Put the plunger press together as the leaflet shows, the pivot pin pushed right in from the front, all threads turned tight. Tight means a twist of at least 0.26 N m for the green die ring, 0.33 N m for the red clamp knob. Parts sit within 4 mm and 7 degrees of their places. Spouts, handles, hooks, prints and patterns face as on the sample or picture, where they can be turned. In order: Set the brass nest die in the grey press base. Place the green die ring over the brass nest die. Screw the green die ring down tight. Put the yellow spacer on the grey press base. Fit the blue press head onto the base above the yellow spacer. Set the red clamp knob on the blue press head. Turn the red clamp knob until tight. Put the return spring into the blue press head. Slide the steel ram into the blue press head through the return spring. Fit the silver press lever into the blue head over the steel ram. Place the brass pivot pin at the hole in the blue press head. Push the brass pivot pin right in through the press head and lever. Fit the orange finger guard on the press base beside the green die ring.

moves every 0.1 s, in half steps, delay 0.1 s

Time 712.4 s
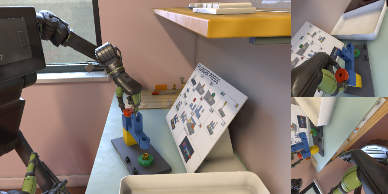C522 R432600374506483598544589513096t515488623i521606624m504606625r487607622l472604602e349580357 L482588439499600500421499561020t515478624i515429625m507457571r490460564l479461557e454561527

L497500503500584500500m500500497
L499500501500594500500m500500497r500500497
L499498501499598501500t500489498m500500497r500499497l500500498
L499498501499600501500
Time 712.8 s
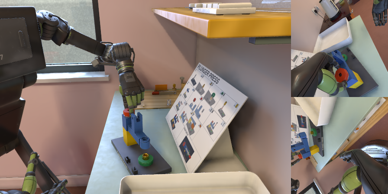C522 R432600375506483598544589513096t515488623i521606624m504606625r487607622l472604602e349580357 L482588439499600501473499596020t516477624i515429625m507457568r490460561l479460555e456554533

L499500501499602501500m500500497r500499497l500500498
L499498501500600500500t500492498i501509498m500500498
L499498501500588500500t500498500i500503500m500500501r500500501l500500501
L499498501499570501500t500501500i500499500
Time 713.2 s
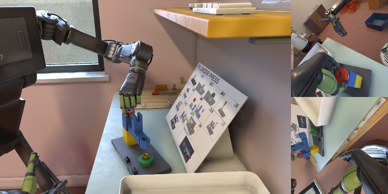C522 R432600374506483598544589513096t515488623i521606624m504606625r487607622l472604602e349580357 L482588439499600501544500590020t516478624i515428625m507457565r490459558l479460552e461551526

L499498501500538500500t500503500i500497500
L499498501500506500500t499505500i500495500m500500501
L497498503500470500500t499507500i500493500m500500504r500500502l500500502
L499498504500440497500t499505500i500496500m500500506r500501504l500500503
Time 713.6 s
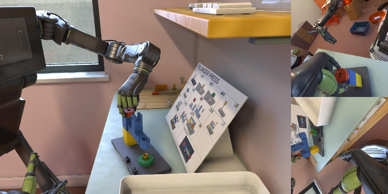C522 R432600374506483598544589513096t515488623i521606624m504606625r487607622l472604602e349580357 L482588438498600501561501579027t516482624i515424625m507457567r490459560l478460554e464550519

L499498504500416497500r500501504l500500503
L499498501500402500500m499500504r500500504l500500502
L497498500500398500500r500500502l500500502e468528539
L497498500499398499500r500500502
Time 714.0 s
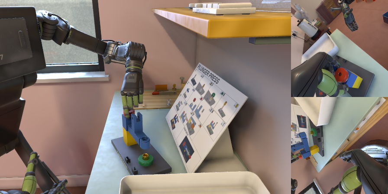C522 R432600375506483598544589513096t515488623i521606624m504606625r487607622l472604602e349580357 L482588439499600502501498600032t515486624i515421625m506457573r490460564l478460557e459551530

L497498500499398499500l501500501e477538500
L500498500500398500500t500495500i500505500l501501501
L499498499500408500500
L497498500500426500500t500495500i500505500
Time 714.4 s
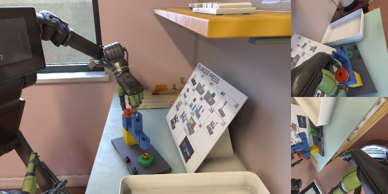C522 R432600375506483598544589513096t515488623i521606624m504606625r487607622l472604602e349580357 L482588439498600500433499574029t515484624i515423625m506457574r490460566l479461559e454559531

L499498501500458500500t500496500i500505500
L499500501501486499500t500496500i500506500
Lt500496500i500506500
Lt499500500i500502500
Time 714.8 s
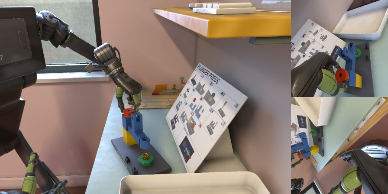C522 R432600374506483598544589513096t515488623i521606624m504606625r487607622l472604602e349580356 L482588439499600500416499554022t515479625i515428626m506457574r490460566l479461559e453564525

Lt500496499i501506499
Lt500491498i501510497m500500498r500500497l500499498
L499498501500514500500t501488498i501514497m500500497l501500497
L499498501500542500500i501513497r500500497l501500497
L497498503500570500500t501488498m500500497r500500497l501500498
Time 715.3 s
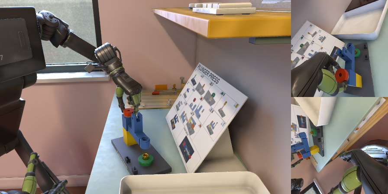C522 R432600374506483598544589513096t515488623i521606624m504606625r487607622l472604602e349580357 L482588439499600501421499561020t515478624i515429625m506457571r490460563l479461557e454563526

L497498503500590503500m500500497r500500497l500500498
L497498503500600503500i502513497m500500497r500500497l500500498
L499498501499600501500m500500497r500500497l500500498
L499498501499600501500
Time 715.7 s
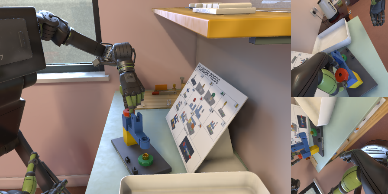C522 R432600374506483598544589513096t515488623i521606624m504606625r487607622l472604602e349580357 L482588439499600502476498597020t516477624i514428625m506457568r490460560l479461554e456556532

L499498501499602501500t499489497m501500497r500499498l500499498
L497498503499598501500t499494499i501508499m500500499r500500499l500500499
L497498503497584500500t500499500i500501500m500500501r500500501l500500501
L499498501499560499500t500502500i500498500
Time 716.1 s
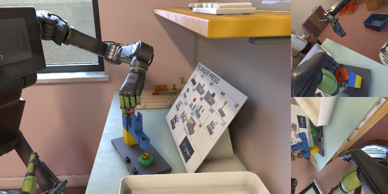C522 R432600374506483598544589513096t515488623i521606624m504606625r487607622l472604602e349580357 L482588439498600501546500589020t516478624i514428625m506457565r491460558l479460553e461552525

L499498501500530500500t500504500i500496500
L496498501500496500500t499507500i500493500m500500502r500500502l500500501
L499498501500462500500t499507500i501495500m500500504l500500503
L500498503501434499500t499504500m500500505r500500502
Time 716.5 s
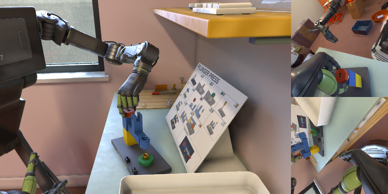C522 R432600374506483598544589513096t515488623i521606624m504606625r487607622l472604602e349580357 L481588439499600500557500582029t516483624i514422625m506457568r491460560l479460554e463552519

L500498503501412499500m500499505r500500502l500500503
L497498503499400499500r500500502
L496498501499400499500r500500502l500500502
L497498500500400500500m500500501r500500502
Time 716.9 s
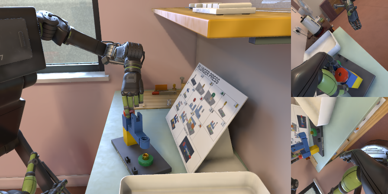C522 R432600375506483598544589513096t515488623i521606624m504606625r487607622l472604602e349580357 L482588439499600501494499600032t515486624i515421625m506456573r491461563l478461558e458553531

L499498499500398500500
L500498500499402499500t500495500i500505500r499499502l501500501
L500498500499414499500
L499498501500436500500t500495500i500505500
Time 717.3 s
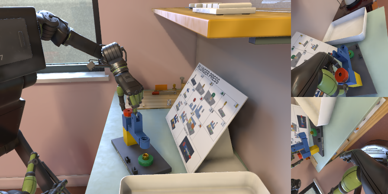C522 R432600374506483598544589513096t515488623i521606624m504606625r487607622l472604602e349580357 L482588439499600500430499571029t515484624i515423625m506456574r490460565l479461559e455558531

L499498501500468500500t500496500i500505500
L499498501500490500500t500496500i500505500
Lt500496500i500505500
Lt500496500i500500499
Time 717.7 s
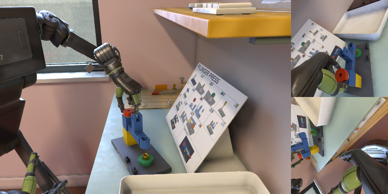C522 R432600374506483598544589513096t515488623i521606624m504606625r487607622l472604602e349580357 L482588439499600500416499554023t515479625i515427626m506456574r490460566l479460560e455562526

Lt500497499i500505499
Lt500492498i501510498m500500498r500500498l500500498
L497500503t500489497i501515497m500500497r500500497
Lm500500497l501500497
Lm500500497r500500497
Lm500500497r500500497l501500498
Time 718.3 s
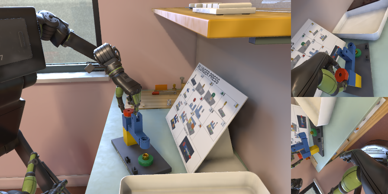C522 R432600374506483598544589513096t515488623i521606624m504606625r487607622l472604602e349580357 L482588439499600500416499554020t515477624i515428625m506456571r490460563l479460557e454562526

Lt501490498m500500497l500500498
L497498503501502501500t501488498i502515497m500500497r500500497l500500498
L497498503501518501500t502480495i504523494m500500497l500500498
L499498504500540500500t502477494i504527492m500500497r500499497l500499498
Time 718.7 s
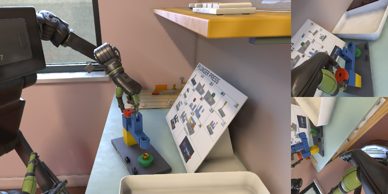C522 R432600374506483598544589513096t515488623i521606624m504606625r487607622l472604602e349580357 L481588439498600500417498556020t515477624i514428625m506456567r490460560l479460554e455562526

L499500504500560500500t501476493m500500497l500499498
L497500503500574500500m500499498l500499498
L500500503500582500500m500499498r500499499
L500500503499582501500l500499499
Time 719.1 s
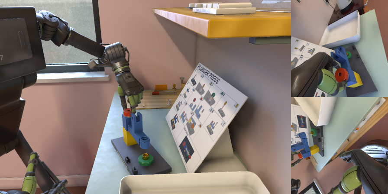C522 R432600374506483598544589513096t515488623i521606624m504606625r487607622l472604602e349580357 L481589439499600501451499587019t516476624i514428625m506456564r490459557l478459552e455557532

L500500503499574501500
L500500503499560501500r500499499
L499500501500538500500
hold
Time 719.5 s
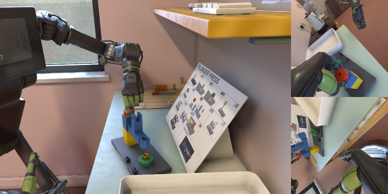C522 R432600374506483598544589513096t515488623i521606624m504606625r487607622l472604602e349580357 L482588439498600500498500600020t516476624i514428625m506455563r490458556l478458551e458552532

hold
L500500503500524500500
L499500501500548500500
L499500501500556500500
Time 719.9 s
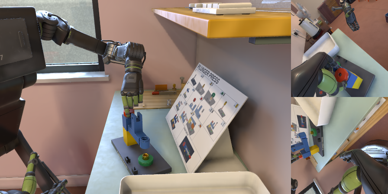C522 R432600374506483598544589513096t515488623i521606624m504606625r487607622l472604602e349580357 L482588439499600500513500599020t516476624i514429625m506455563r490458556l478458551e459552531

L499498501500552500500
L497498503500532500500t499476493i505527491r499499499
L497498503500512500500
hold
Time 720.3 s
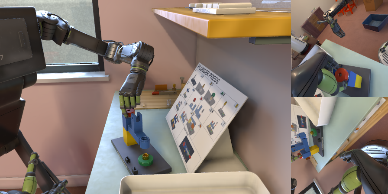C522 R432600374506483598544589513096t515488623i521606624m504606625r487607622l472604602e349580357 L482588439499600500542500591020t516477624i514429625m506455563r490457556l478458551e461551525

hold
L497498503500512500500t498480494i503523493
L499498501500524500500t499486497i502517496
L499498501500528500500t500495499i501506499
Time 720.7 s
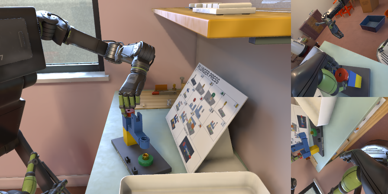C522 R432600374506483598544589513096t515488623i521606624m504606625r487607622l472604602e349580357 L482588439499600500547500588020t516477624i514428625m506455563r489457556l478458551e462551524

L499496501500526500500t500501500i501499500
L499496501500516500500t499503500i501497500
L499498501500502500500t498505500i501496500
L499498501500478500500t498508500i501493500m500501505r500502504l501502503
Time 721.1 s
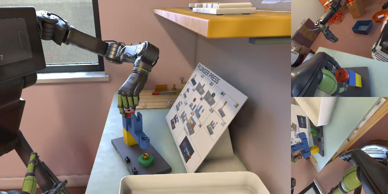C522 R432600374506483598544589513096t515488623i521606624m504606625r487607622l472604602e349580357 L482588439499600500560501580024t517480624i515425625m506455563r489457556l478458551e463551520

L499498501500452500500i500495500m500502507r500501504l500501503
L500498503500430500500t499503500i500498500m500501509r500502507l501502505
L500498503500416500500m500500506
L497498503499410499500m500499504r500500504l500500502
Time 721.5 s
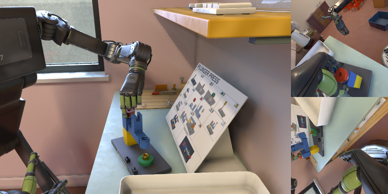C522 R432600374506483598544589513096t515488623i521606624m504606625r487607622l472604602e349580357 L482588439498600501523500597032t515486624i515420625m506457571r490459561l478460556e461552527

L497498503499410499500r500500502l500500502
L497498500500410500500r500500502
L497498500500410500500m500500501r500500502
L497498500500410500500r500500502l501500501
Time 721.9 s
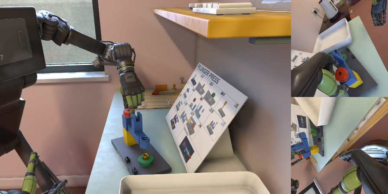C522 R432600375506483598544589513096t515488623i521606624m504606625r487607622l472604602e349580357 L482588439499600501458499591032t515486624i515421625m506456574r490460565l478461558e456553534

L499496501500412500500t500495500i500505500l501500502
L500496500500422500500
L499498501501436499500t500495500i500505500
L499498501501464499500t500496500i500505500
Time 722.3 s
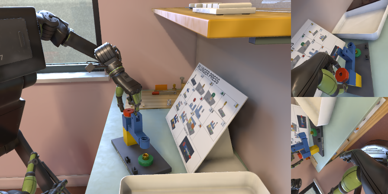C522 R432600374506483598544589513096t515488623i521606624m504606625r487607622l472604602e349580357 L482588439498600500413499550026t515482624i515425625m506456574r490460566l479461560e455560527

Lt500496500i500505500
L500500503501498501500t500496500i499500500
Lt500496500i500499500
Lt500498499i501505499r500500499l500500499
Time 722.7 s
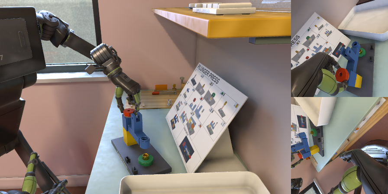C522 R432600374506483598544589513096t515488623i521606624m504606625r487607622l472604602e349580357 L482588439498600500409498541022t515478624i515426626m506456574r490460566l479461560e455562523

L499498501500504500500t500493499i501512498m500500498r500500498l500500498
L499498501500530500500t501484496i502519496m500500497r500500497l500500497
L499500501500556500500t502475493i503526492m500500497r500500497
L499500501499568499500m500500497r500500497l501499497
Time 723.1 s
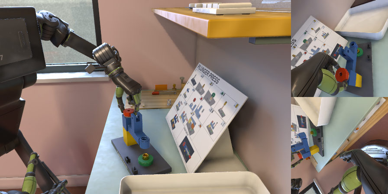C522 R432601374506483598544589513096t515488623i521606624m504606625r487607622l472604602e349580357 L482588439498600501416498554020t518477624i514428625m506456572r490460564l478461558e455561525

L499500501497566500500t498475492i505526492m500500497r500500497
L497500500499542501500t496476492m500500497r500500497l501499498
Lt493476493m500500497r500500497l500500498
hold
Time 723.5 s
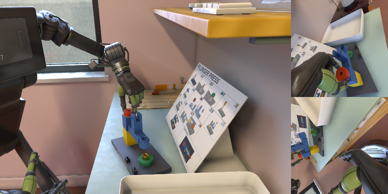C522 R432600375506483598544589513096t515488623i521606624m504606625r487607622l472604602e349580357 L482589440499600501440499580019t522476624i514428625m507456568r490460561l479459555e455556533

Lt492476493m500500497r500499497l500500498
L494500500500504500500t492473491i505529490m500500497l500499498
L496500499500512500500t492471490i505531489m500500497r500499498l500499498
L496500499500520500500i506532489m500499498r500499498
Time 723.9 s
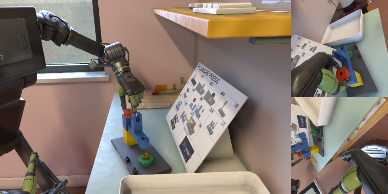C522 R432600375506483598544589513096t515488623i521606624m504606625r487607622l472604602e349580357 L482589439499600500442499581019t521476624i514428625m507456565r490459558l478459552e455556533

L496498499500524500500t492471490m500499498
L496500499500524500500
L493500498500518500500
hold
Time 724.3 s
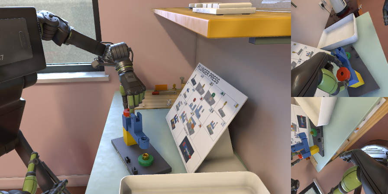C522 R432600375506483598544589513096t515488623i521606624m504606625r487607622l472604602e349580357 L483588439499600500454499589020t521477624i525428626m507455563r490458556l478459551e456555534

hold
hold
L489498497t495477494i494526492r500499500
L486498497501508501500t498492498i497508498
Lt500501500i502499500r500501500
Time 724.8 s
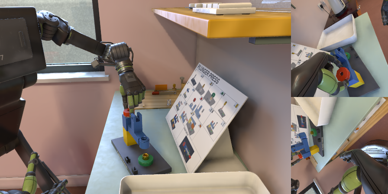C522 R432600375506483598544589513096t515488623i521606624m504606625r487607622l472604602e349580357 L482588439499600500455499589020t519477624i520428626m507455562r490458556l478459551e456554534

L493498498500504500500t502504500i505497500r500501500
L494498500499488501500t502505500i503496500
L499498501500472500500t495498500i494497500m500501512r500501510l501502508
L499498501500464500500t495492499i491504499m500501510r500501509l501502507
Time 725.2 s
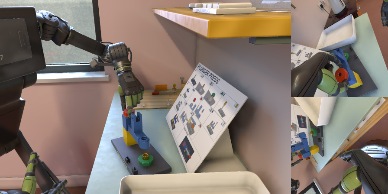C522 R432600374506483598544589513096t515488623i521606624m504606625r487607622l472604602e349580357 L481588439499600500451499587026t521481624i524424626m507455563r490459557l478459551e456555534

L499498501500464500500t495495500i492501499m500500510r500501508l501502507
L500498500500478500500t498501500i496504499
Lt500498500i499502500m500500501l500500501
L500498503501498499500t501493499i501507499m500500498r500499498l500499499
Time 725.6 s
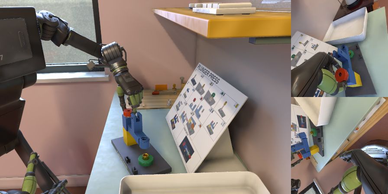C522 R432600374506483598544589513096t515488623i521606624m504606625r487607622l472604602e349580357 L481588439498600500434499575022t515478624i515426625m507456574r490460566l479461560e455557531

Lt501487497i501510498m500500497r500500497l500500497
L499498501i501511498m500500497l501500497
L499498501500504500500t501485496i501514497m500500497r500500497l501500497
L499498501500522500500t502477493i503522494m500500497r500500497
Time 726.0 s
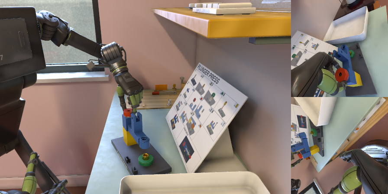C522 R432600374506483598544589513096t515488623i521606624m504606625r487607622l472604602e349580357 L481588439499600501434499575020t515476624i515427625m507456571r490460563l479461557e455557531

L499500501500540500500t502475493i503524493m500500497r500500497l500500498
L500500500497550500500m500500497r500500497l500500498
L499500499497548500500t498476493i504524493m500500497l500500498
L496500499500530500500t494476492m500500497r500499497l500499498
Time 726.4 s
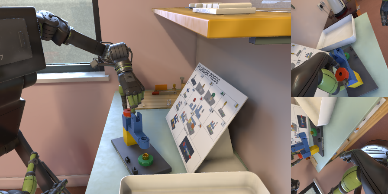C522 R432600375506483598544589513096t515488623i521606624m504606625r487607622l472604602e349580357 L482588439499600500458499591018t522475624i514428625m507456567r491460560l479461554e456555534

L494500497500512500500i504525493m500500497l500499498
Lt489477492m500500497
Lm500499498r499499499l500499499
Lt492482495i503519495
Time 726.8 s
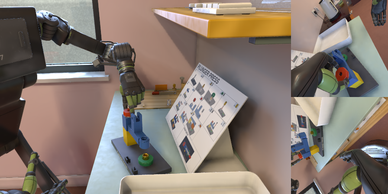C522 R432600375506483598544589513096t515488623i521606624m504606625r487607622l472604602e349580357 L482588439499600500466499594018t523475624i514428625m507456563r490459557l479459552e456553534

Lt497494499i501507499m500500501r500499500
Lt500501500i500499500r501501501l500501501
L496500499t500503500i500497500
Lt500504500i500495500
L499498501500502500500t496509500i501492500m500501505r500501502l501501503
L499498501t494509500i501495500m500501507r499499505l500501504
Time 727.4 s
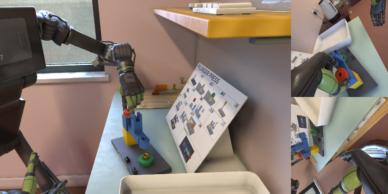C522 R432600374506483598544589513096t515488623i521606624m504606625r487607622l472604602e349580357 L482589439499600500467499594023t523478624i514424625m507456564r491460558l478460552e456554534

Lt494506500i501499500m500501507r499499505l500500503
L499496501t495502500m499500505r499500503l500500502
L499482501r500501503l500500502
L499466504m500499502r500500502e510482502
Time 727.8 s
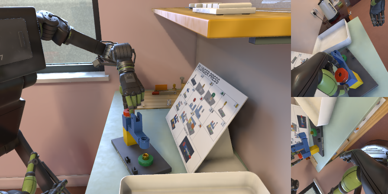C522 R432600374506483598544589513096t515488623i521606624m504606625r487607622l472604602e349580357 L482589439499600500467499594033t517486624i515420625m507457572r490459563l478461556e456553534

L504456516r500500502l500500502
L509454533500504497500t500495500i500505500r500500502l501500502
L523462561500506494500
L531478587500508492500t500495500i500505500
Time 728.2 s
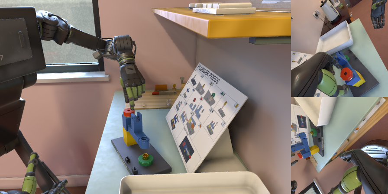C522 R432600374506483598544589513096t515488623i521606624m504606625r487607622l472604602e349580356 L483580442500600500468500595032t515486624i515422625m506456574r490460565l478461559e458549537

L534492598500508492500t500496500i500504500
L534500598500508492500t500499500i500502500
L535506597500508492500t500490499i501509499m500500498r500500498l500500499
L535510597500508492500t500496500i500504500m499500500r500500499l500500499
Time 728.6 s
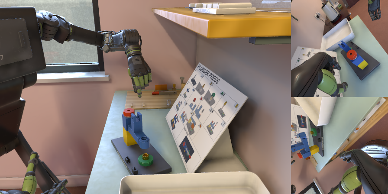C522 R432600375506483598544589513096t515488623i521606624m504606625r487607622l472604602e349580356 L490578462506600500474502597024t515480624i515427625m507456574r490460566l479461559e450541552

L535514597500508492500t500487498i501512498m500500498r500499498l500500498
L535516594500510492500t499504501i499496501m500500502r500500501l500500501
L535520594502510490500
L537522595502508490500t500507501m500500502
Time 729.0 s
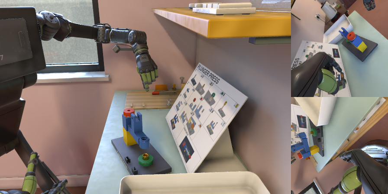C522 R432600375506483598544589513096t515488623i521606624m504606625r487607622l472604602e349580356 L499581482513599499480504598011t515471623i516435624m506456573r490460565l479461558e442532564

L537526592500508492500
L537530590500510492500
L538532588502510490500
L537536587502508490500
